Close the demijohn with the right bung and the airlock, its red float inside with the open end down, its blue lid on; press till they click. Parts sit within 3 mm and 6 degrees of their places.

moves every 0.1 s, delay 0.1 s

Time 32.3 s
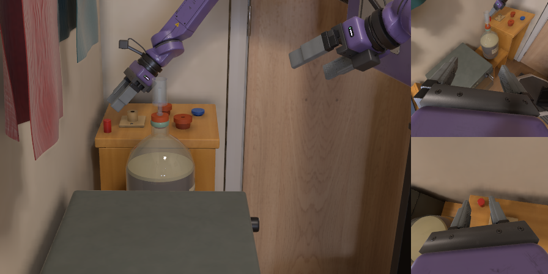C521 R442627632434571477467500594042e534525649 L549567513431555548571535561094e666563478

R497502499
hold
hold
R500500500
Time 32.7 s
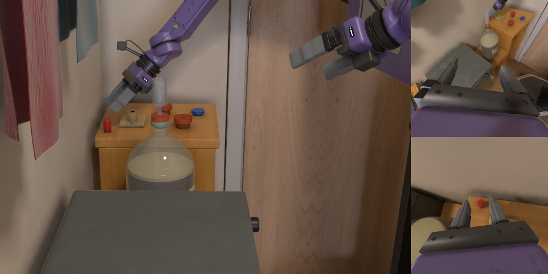C521 R441628632434571477467500594042e534527650 L549567513431555548571535561094e666563478

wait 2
R494507498500500500496
R489514496500500500489
R487519495
R489519497
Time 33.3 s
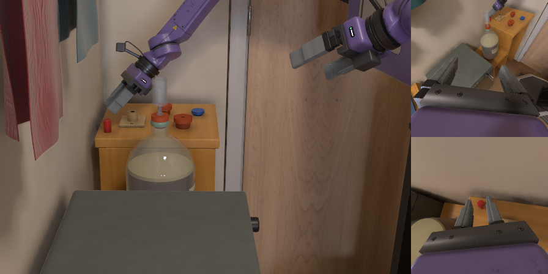C521 R439630631434571477467500594031e533529650 L549567513431555548571535561094e666563478

R493515498
R496510499
R498505499
hold
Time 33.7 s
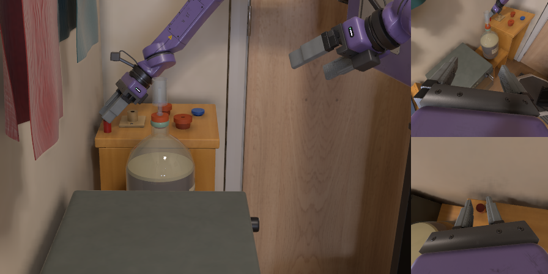C521 R436635630434571477467500594031e531536652 L549567513431555548571535561094e666563478

hold
R500500500499500500485
hold
hold
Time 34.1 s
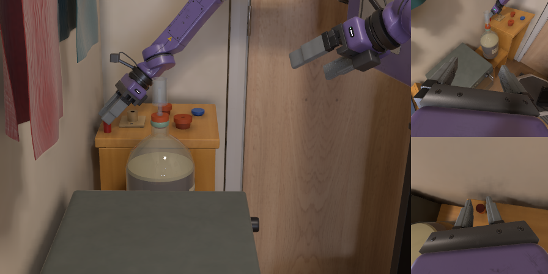C521 R436636630434571477467500594030e531537652 L549567513431555548571535561094e666563478

hold
hold
hold
R504488497
R509475494500499500500
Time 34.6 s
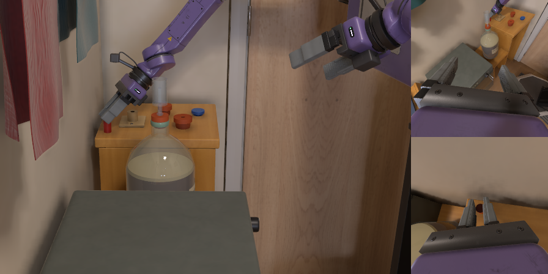C521 R436636630434571476467501594020e531537652 L549567513431555548571535561094e666563478

R517458487500496501500
R525449482501494500500
R530444477501492500500
R533444475501491500500
